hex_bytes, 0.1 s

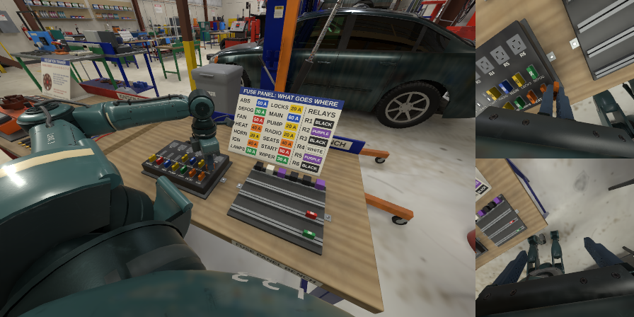R 395 47 44, 0 100 0, 73 0 -68, 110. L -93 367 404, 0 100 0, 40 0 -92, 8. Base. Head 43 40. Camera 487, 0 64 77, 100 0 0

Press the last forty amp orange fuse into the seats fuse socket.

8008008008008008000007796FB8027FB7FB74DFFF800800800800800
